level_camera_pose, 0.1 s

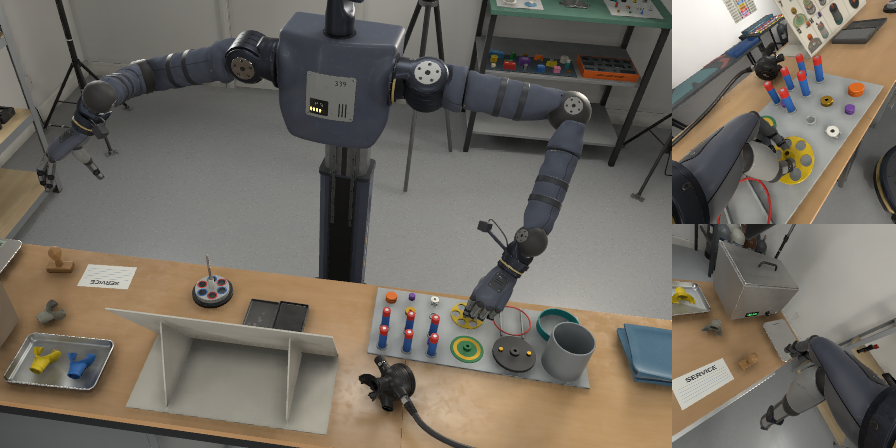R -598 878 1133, 0 100 0, -91 0 -42, 96, tips 15 -12 123, 21 106 124, 4 106 125, -13 107 122, -28 104 102. L 351 1082 931, -21 97 15, 58 0 81, 4, tips 15 -33 125, 15 -60 126, 6 -43 74, -10 -41 66, -22 -40 59. Base. Camera 1112, 2 66 75, 100 -3 0
R350720533500600500409500458096t500500500i500500500m500500500r500500500l500500500 L588770483479597515558500581004t500500500i500500500m500500500r500500500l500500500 B500500500

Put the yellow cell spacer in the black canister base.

L588770483479597515558500581000t502485494i503515493m501500497r500500497l501500498
